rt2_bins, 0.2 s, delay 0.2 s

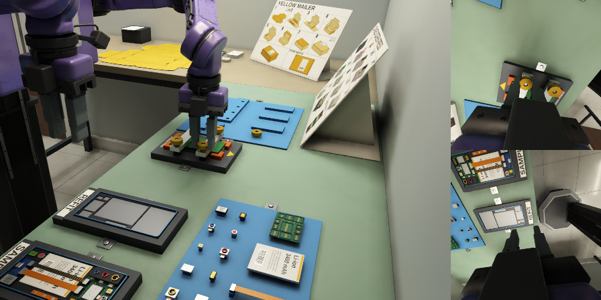R 381 -268 157, 0 0 -100, -100 0 0, 33. L 520 -26 55, 0 1 -100, -99 -10 0, 25. Base. Camera 785 -702 411, -27 85 -46, 95 32 4

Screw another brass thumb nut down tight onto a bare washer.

0 128 128 128 128 128 128 165 128 128 128 128 129 44 255 128 128 128
